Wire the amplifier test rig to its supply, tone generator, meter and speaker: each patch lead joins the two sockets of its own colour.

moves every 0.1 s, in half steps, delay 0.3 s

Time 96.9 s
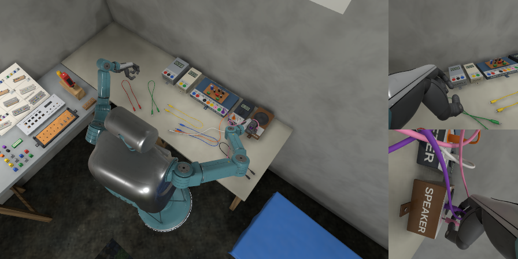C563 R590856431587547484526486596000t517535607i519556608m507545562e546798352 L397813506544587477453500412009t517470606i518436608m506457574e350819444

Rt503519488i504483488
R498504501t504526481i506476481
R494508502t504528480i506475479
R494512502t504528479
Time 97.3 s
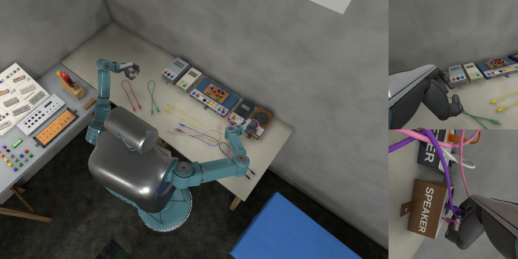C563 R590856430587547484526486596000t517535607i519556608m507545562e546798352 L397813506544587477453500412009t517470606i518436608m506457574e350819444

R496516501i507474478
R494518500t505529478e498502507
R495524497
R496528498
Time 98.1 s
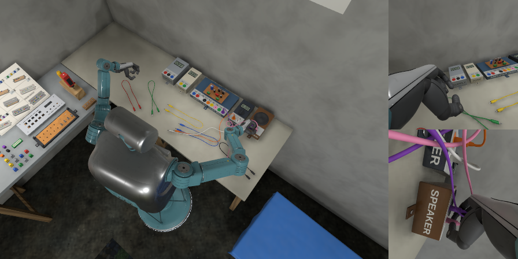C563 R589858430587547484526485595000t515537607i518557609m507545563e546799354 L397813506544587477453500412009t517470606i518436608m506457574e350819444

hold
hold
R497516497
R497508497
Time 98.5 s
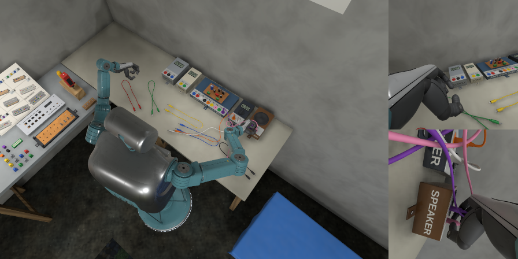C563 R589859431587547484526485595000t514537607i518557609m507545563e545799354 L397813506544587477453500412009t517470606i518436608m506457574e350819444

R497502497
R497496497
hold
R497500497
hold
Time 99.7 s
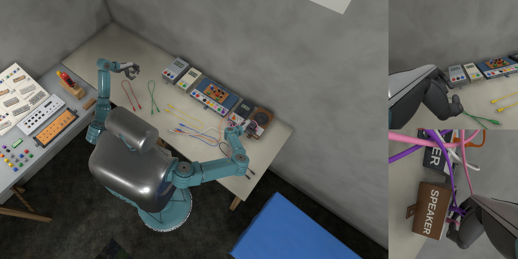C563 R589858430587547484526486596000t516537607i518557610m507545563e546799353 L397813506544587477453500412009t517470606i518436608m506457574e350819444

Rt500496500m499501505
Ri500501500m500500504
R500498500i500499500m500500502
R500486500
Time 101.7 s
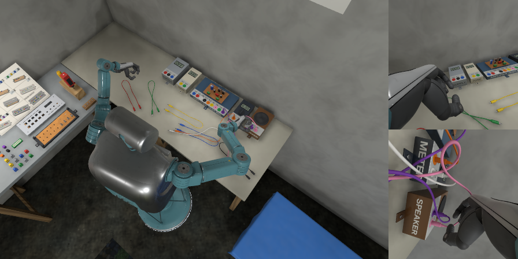C563 R578845432586549484524489596009t518529607i518564608m506543574e549791350 L397813506544587477453500412009t517470606i518436608m506457574e350819444

R458500457465468533500
R460508460464468534500
R466508464465470533500
R479504479479482521500
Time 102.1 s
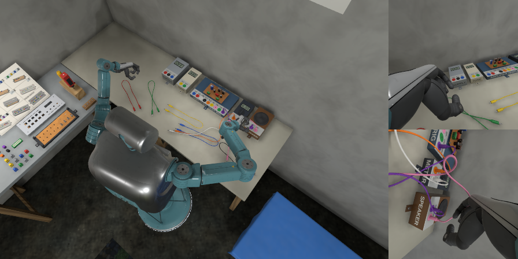C563 R571840424577563488505512599009t518529607i518564608m506543574e552783338 L397813506544587477453500412009t517470606i518436608m506457574e350819444

R493500492492494509500
hold
hold
R500502500
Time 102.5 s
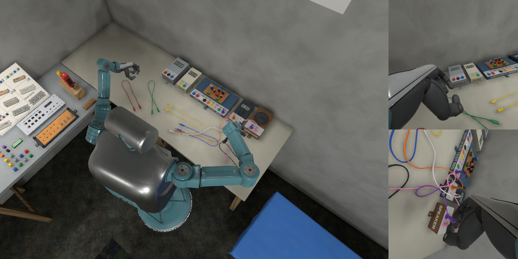C563 R564841419567573488485529594009t518529607i518564608m506543574e553780334 L397813506544587477453500412009t517470606i518436608m506457574e350819444

hold
hold
R502502499
R505508493493500501500
R512518484481500503500
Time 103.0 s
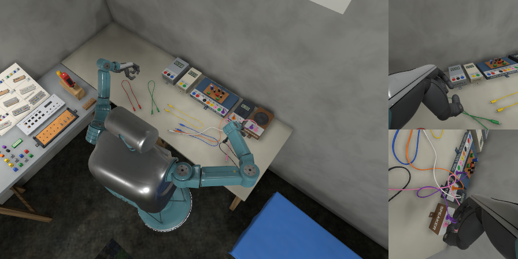C563 R564841419566574487485530594009t518529607i518564608m506543574e553780334 L397813506544587477453500412009t517470606i518436608m506457574e350819444

R517530474471500507500
R519542464461500513500e497514521
R515552453452496521500e495524525
R502558445445492532500e494530529
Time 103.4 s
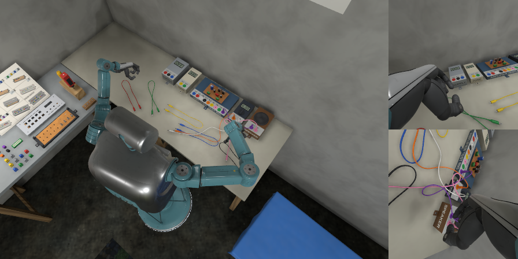C563 R567845415564573479484540590009t518529607i518564608m506543574e553780336 L397813506544587477453500412009t517470606i518436608m506457574e350819444

R485556444446486545500e492534531
R468552445451480556500e489536530
R452544449460476567500e488538529
R442536458472474577500e485540526
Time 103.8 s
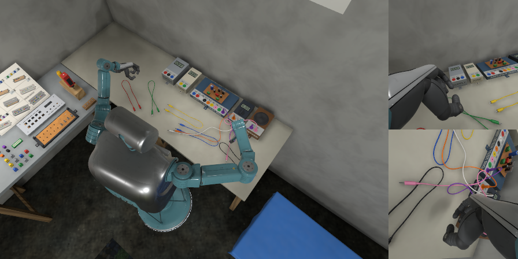C563 R567855405553573457471563572009t518529607i518564608m506543574e552784340 L397813506544587477453500412009t517470606i518436608m506457574e350819444

R437526470486474581500e484542524
R438518480499476578500
R444510488508480570500
R454504495513486558500
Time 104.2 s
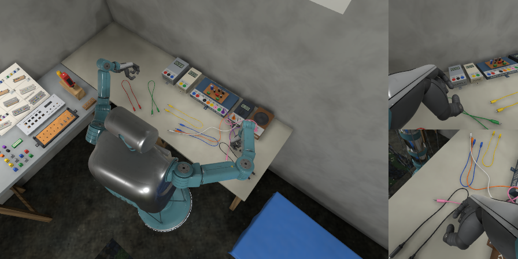C563 R556864394522580444429553547009t518529607i518564608m506543574e549792346 L397813506544587477453500412009t517470606i518436608m506457574e350819444

R465500499513492545500
R479500500511496530500
R490500501508498515500
hold
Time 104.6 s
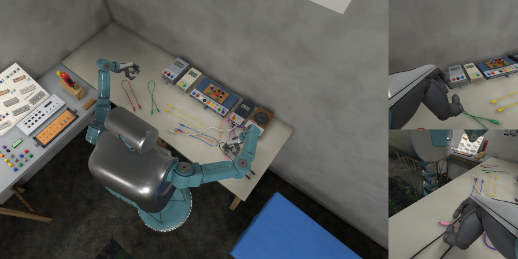C563 R543866393487586451408507538009t518529607i518564608m506543574e546801350 L397813506544587477453500412009t517470606i518436608m506457574e350819444

R500500500500500500500
hold
hold
R498522494497498487500
R494544487493496477500
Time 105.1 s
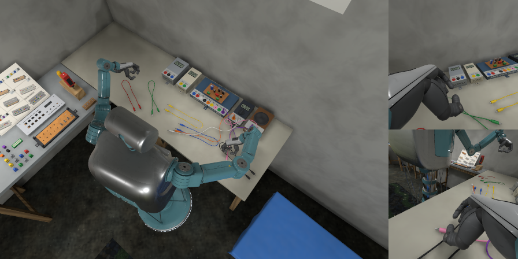C563 R541866393481587454407500537009t518529607i518564608m506543574e545802350 L397813506544587477453500412009t517470606i518436608m506457574e350819444

R494554487494498478500
R495554491497498484500
R497546497
R499534498
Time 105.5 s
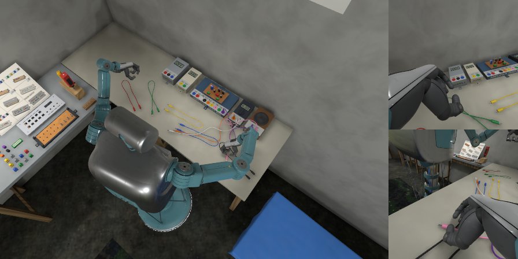C563 R541873391492587451407512536009t518529607i518564608m506543574e545803349 L397813506544587477453500412009t517470606i518436608m506457574e350819444

R500518500
hold
R503504500500500497500
Ri499501502
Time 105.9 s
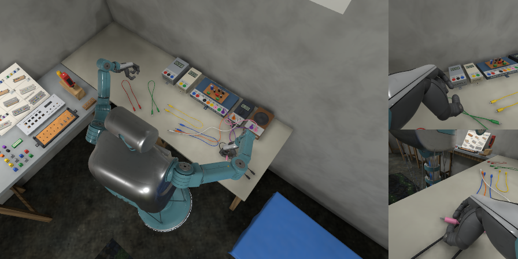C563 R540880390495586450407515535009t518529607i518564607m506543574e544806350 L397813506544587477453500412009t517470606i518436608m506457574e350819444

hold
Rt500503500i499499502
Rt500505500i500496501
hold
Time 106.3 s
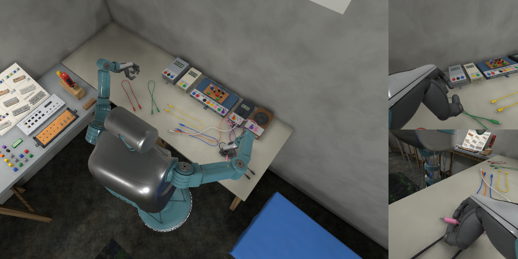C563 R540880390496587450408515535009t518530607i518563607m506543574e543806350 L397813506544587477453500412009t517470606i518436608m506457574e350819444

Rt500503499i500496500
Ri500496501
Rt500502500i500496501
Rt500498500i500501500
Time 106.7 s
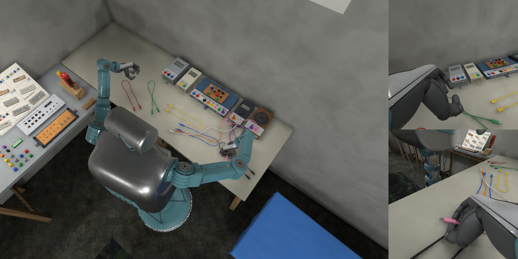C563 R540880391496587450408515535002t518534607i518559607m506543574e543806350 L397813506544587477453500412009t517470606i518436608m506457574e350819444

Rt500500499i500499499m500500499
Rt500502498i500498498m500500497
R500500497i500497499
R502496499m500500497
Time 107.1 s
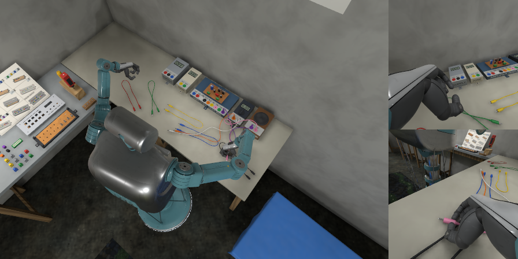C563 R540880391496587450408516535002t518534606i519558607m506544574e543806350 L397813506544587477453500412009t517470606i518436608m506457574e350819444

R502492499t500502499m500500497
R500486500t500502500m500500497
R500480500t500501500m500500497
R500474500i500498500
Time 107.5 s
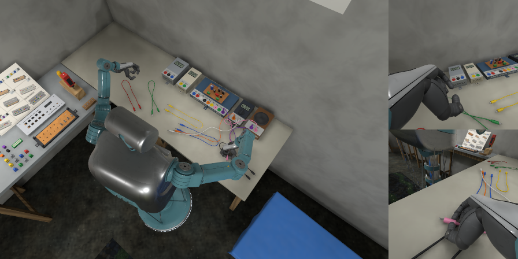C563 R541879390496587450408516535001t518535606i519557607m506544570e544806350 L397813506544587477453500412009t517470606i518436608m506457574e350819444

R500468500
R500466500t500502499m500500501
R500478500
hold
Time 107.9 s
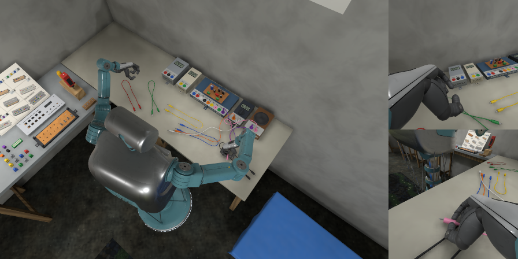C563 R540874390496587450408516535001t518534606i518557608m506544567e545803348 L397813506544587477453500412009t517470606i518436608m506457574e350819444

hold
hold
R498474513505504496500t501504499i501496498
R494448529511508491500t501507497i502493496m500501498
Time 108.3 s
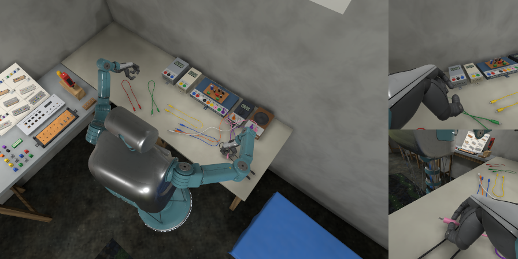C563 R540871390496587450408516535001t518535606i518557608m506544568e546802347 L397813506544587477453500412009t517470606i518436608m506457574e350819444

R486440557518512484500m500500497e514466495
R479452579523516477500t500507497i501493496m500500497
R473462590527520473500m500501497
R467470590530522471500
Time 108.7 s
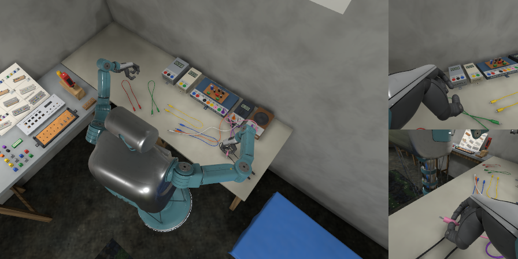C563 R540865395499589455410518539000t518535606i519557608m506544567e547800345 L397813506544587477453500412009t517470606i518436608m506457574e350819444

R462472584532522470500t500509496i501491495
R455474579533522468500t501510495i502490494
R448476574535524467500t501512494i503489493
R444478570535524467500t501513493i503487492
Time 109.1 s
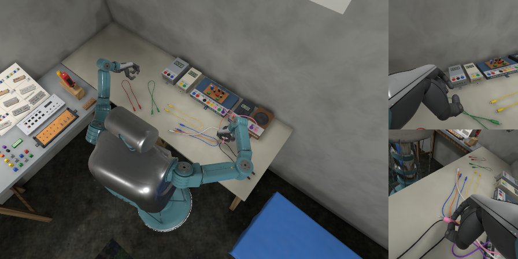C563 R533856416514596475423527558001t518535606i518557608m506545563e549795347 L397813506544587477453500412009t517470606i518436608m506457574e350819444

R442480567535524467500t501515492i499486491
R443480568535524467500t503511494i497490494m500500499
R446480571536524466500i501489492
R452480576536524466500t502510494i500490493
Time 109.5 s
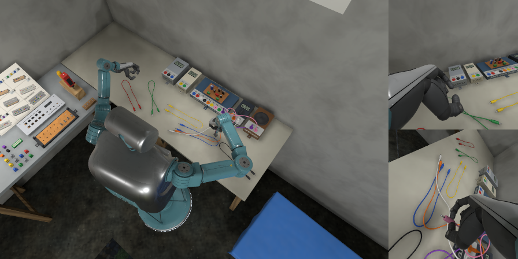C563 R524852430533594492439528574000t517535607i521556608m506545563e548795350 L397813506544587477453500412009t517470606i518436608m506457574e350819444

R466478580536526466500t502512493i498489492
R483478584535526467500t502513493i499487492e451518575
R503480588535524467500t503515491i503486491
R521482591532522467500t503516491
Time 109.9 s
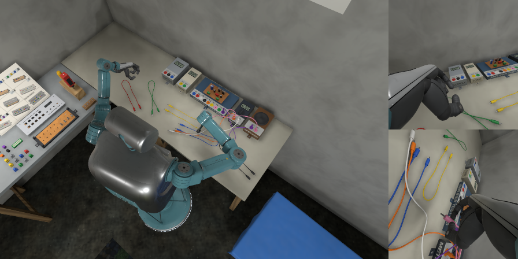C563 R514847448557582508462518591001t518535607i518556608m506545562e540801366 L397813506544587477453500412009t517470606i518436608m506457574e350819444

R536488590531522468500i503486490
R548496591529522469500
R555514590526518472500e443510550
R557532583524516476500e437512547
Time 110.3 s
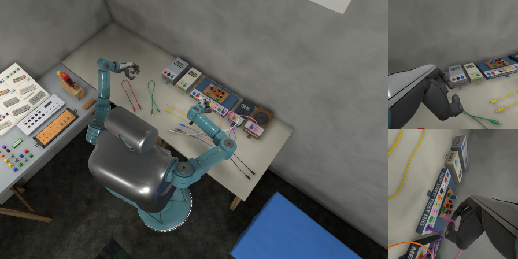C563 R516843465574566514478504598001t518535607i519556608m506545562e532803376 L397813506544587477453500412009t517470606i518436608m506457574e350819444

R540558552515510484500
R519578518
R508576501
R506560498
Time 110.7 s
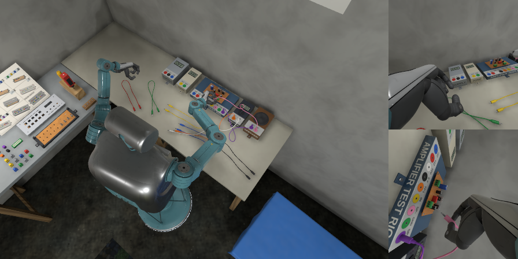C563 R527847484586548514491488599001t518535607i519556608m506545562e516807389 L397813506544587477453500412009t517470606i518436608m506457574e350819444

R503534497t502512493i502489493
Rt501508496i501493496
R502502499t501507496
hold
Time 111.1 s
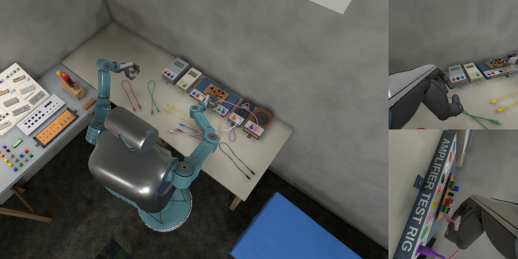C563 R528859484587548514491488599001t518535607i519556608m506545562e511811389 L397813506544587477453500412009t517470606i518436608m506457574e350819444

hold
hold
hold
hold
